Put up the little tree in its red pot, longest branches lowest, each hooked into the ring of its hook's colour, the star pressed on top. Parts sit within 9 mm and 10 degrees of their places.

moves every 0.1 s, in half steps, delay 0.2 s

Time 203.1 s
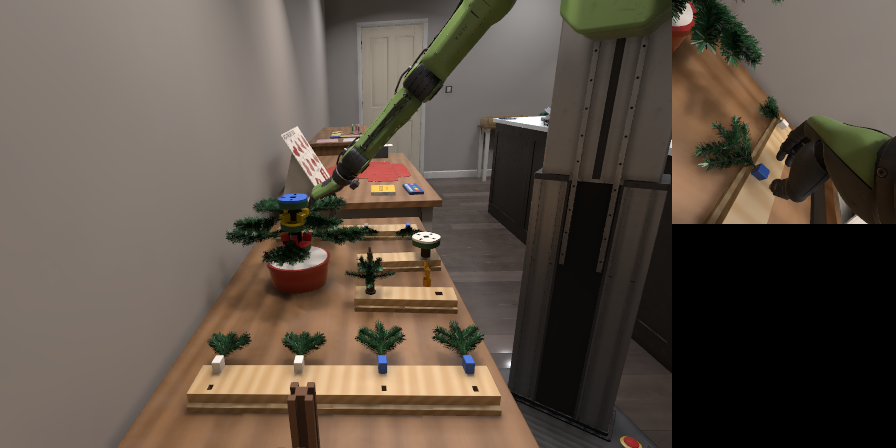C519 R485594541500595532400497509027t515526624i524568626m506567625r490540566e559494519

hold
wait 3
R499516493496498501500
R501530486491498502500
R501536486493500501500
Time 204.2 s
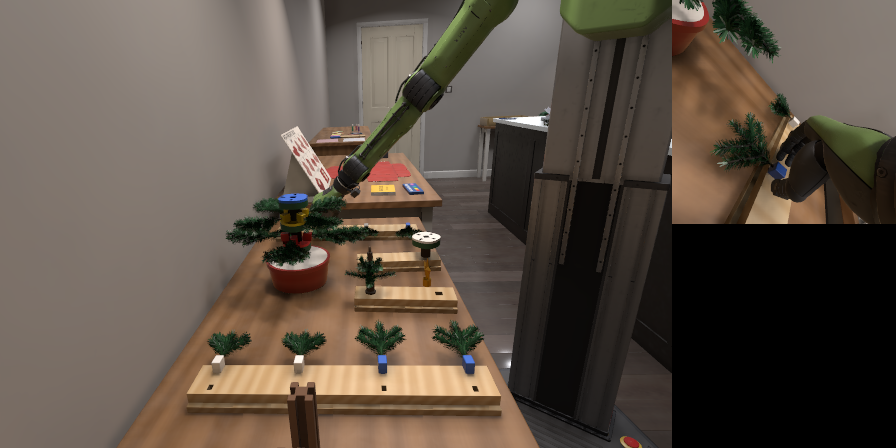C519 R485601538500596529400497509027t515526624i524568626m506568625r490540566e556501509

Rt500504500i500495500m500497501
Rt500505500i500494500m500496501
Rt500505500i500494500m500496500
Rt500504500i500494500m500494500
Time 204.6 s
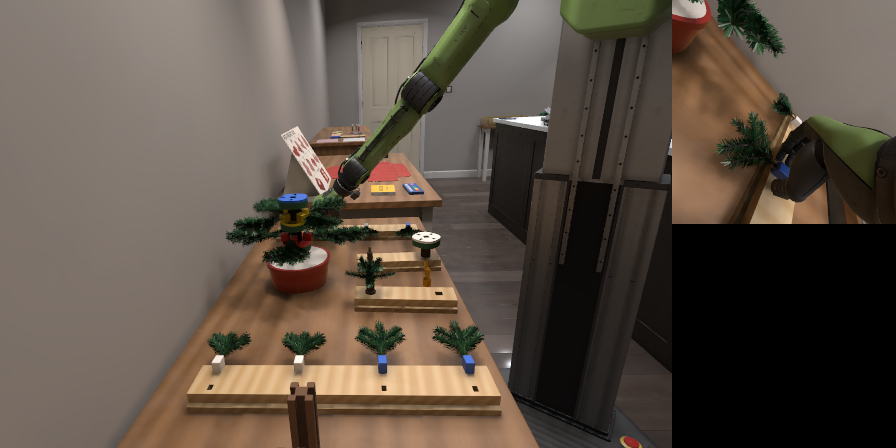C519 R485602538500596529400497509026t515527624i524567626m506567625r490540566e556501507

Rt500504500i500494500m500494500
Rt500504500i500494500m500495500
Rt500504500i500498499m500494499
Rt500504499i499496499m500497499
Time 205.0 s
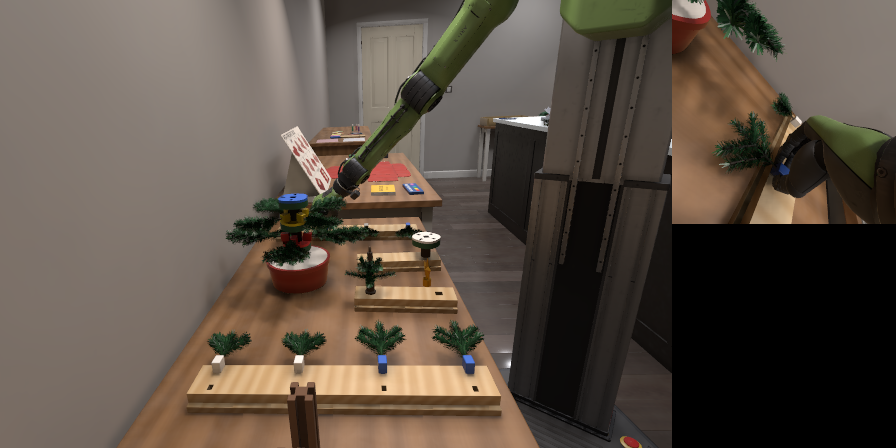C519 R485601538500596529400497509013t515532624i524560626m506561626r490540566e556501507

Rt501512496i498493497m500495497r500501498
Rt502519493i498489496m499492496r500500497
Rt502520492i498488495m499491495
R502496499t502520493i498488496m499490496r500500497
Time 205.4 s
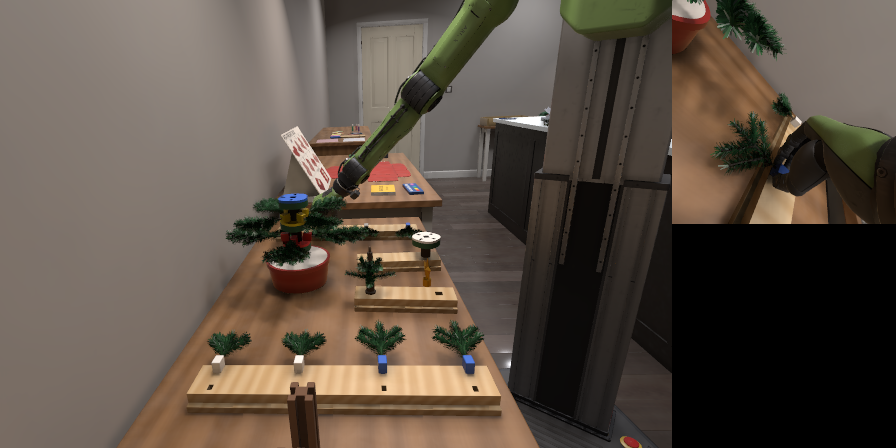C519 R485601538500596529400497509010t515533625i524558626m506558626r490540566e556501508

R502492499r500500497
R501490502
R503490500r500500497
R502490499
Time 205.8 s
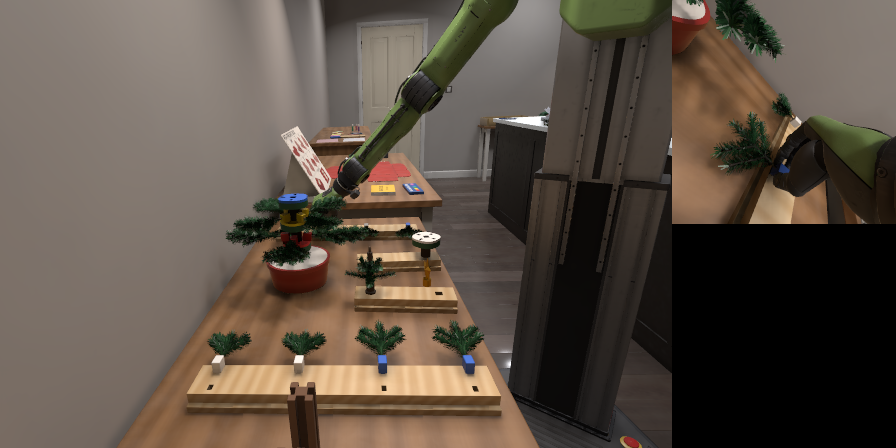C519 R485601538500596529400497509009t515534624i524558626m506558625r490540562e556501509

R500488500
R501482502r500501498
R500472500501498502500
R492458499506498500500
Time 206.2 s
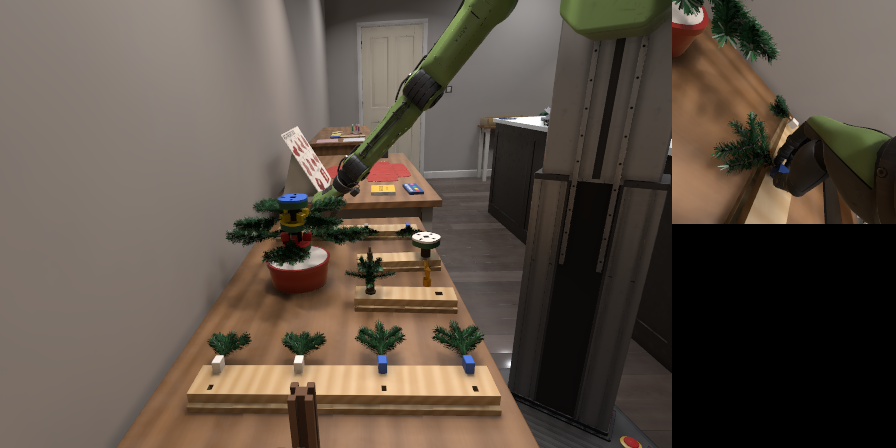C519 R485599538500596529400497509009t515534624i524557626m506558625r490540559e558499513

R479446500514496501500r500501498
R464438502524496500500
R453436504531494499500
R453442504531496499500
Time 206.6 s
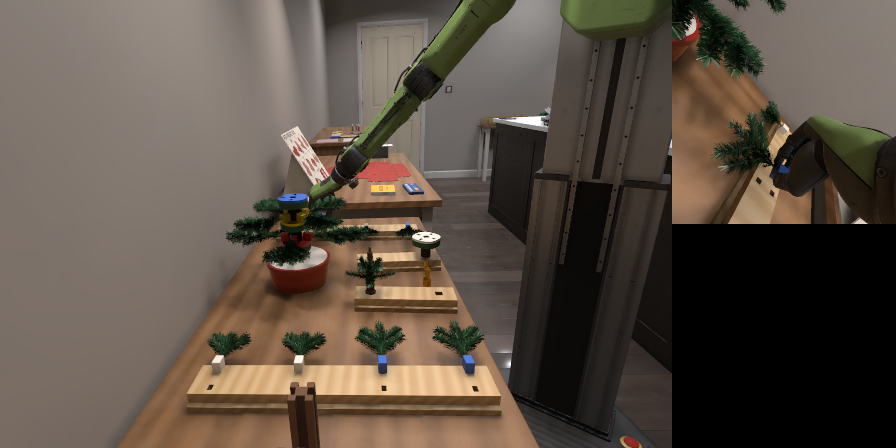C519 R483591539499594533400496507009t515534624i524557626m506558625r490542557e559492520

R463452503526496499500
R480472502514498498500
hold
hold
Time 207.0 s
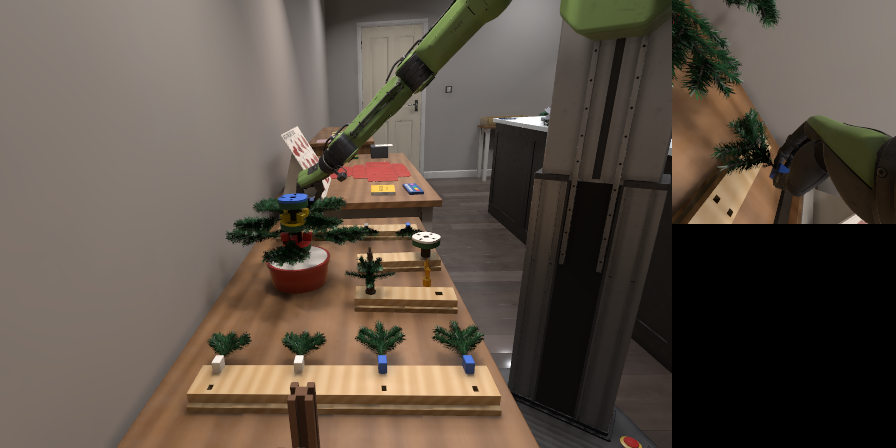C519 R474578540498585552400496503009t515534624i524557626m506558625r490542556e554488521

R500500500500500500500
R500498500
R500488500e500490500
R500472500e500474500
R500458500e500460500
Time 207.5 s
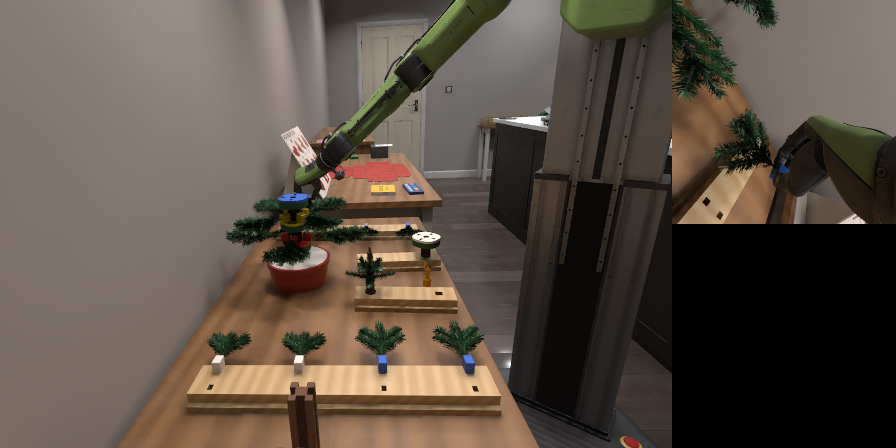C519 R473577541498584554400496503009t515534624i524557626m506558625r490542556e553487521

R502454499e500456500
R502460499e500460497
R500474500e500474497
R500490500
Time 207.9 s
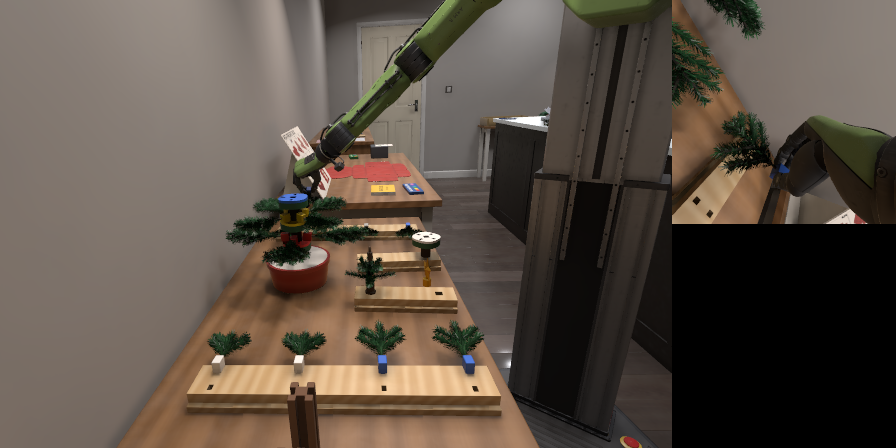C519 R473570541498584554400496503009t515534624i524557626m506558625r490542556e553480521

hold
hold
hold
hold
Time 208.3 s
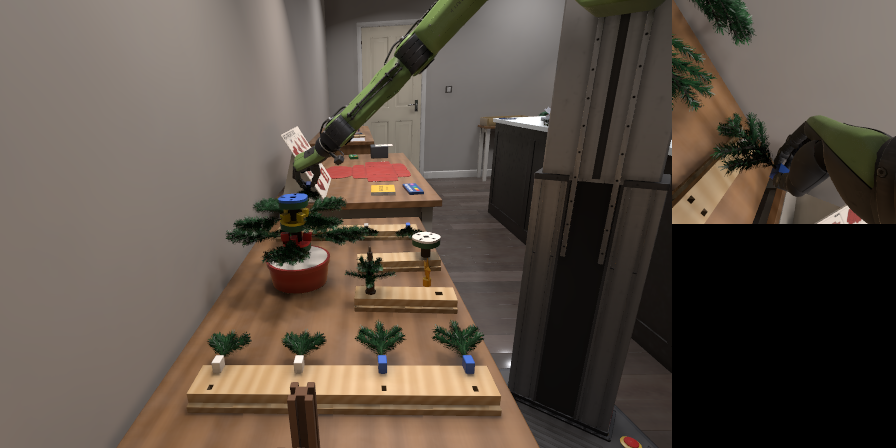C519 R473566541498584554400496503009t515534624i524557626m506558625r490542556e553477521

R488484492508504501500
R473466481516506500500
R462452469518510500500
R461444462518512500500
